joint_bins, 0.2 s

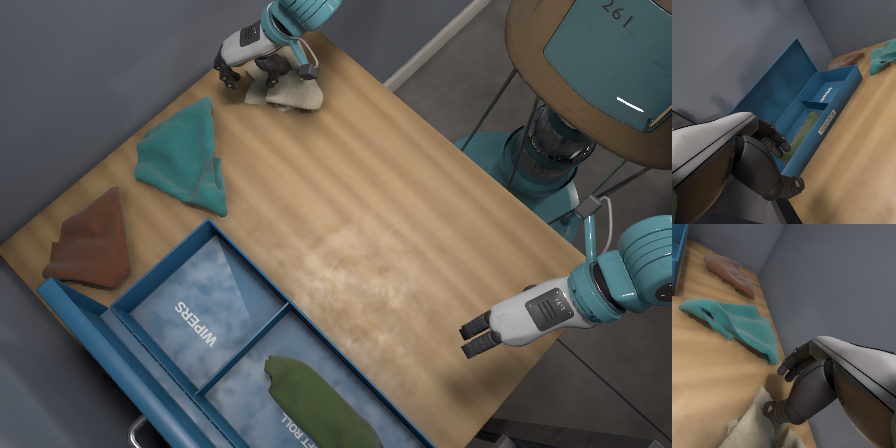R joints 10 42 -8 110 10 -90 63, 444 -433 928, 0 0 -100, 67 -74 0, 43, tips 15 18 124, 21 76 125, 4 76 126. L joints 49 28 -42 114 31 -85 33, 519 107 1063, 13 -5 -99, -93 34 -14, 41, tips 15 -19 124, 21 -75 126, 4 -75 125. Torso joints 388. Base. Camera 716 22 1773, -21 -20 -96, -70 72 1

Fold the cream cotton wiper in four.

127 129 130 124 130 132 126 114 128 128 128 128 128 128 128 128 128 128 128 128 128 128 128 128 109 128 128 128 128 128 128 128 128 128 128 128 128 128
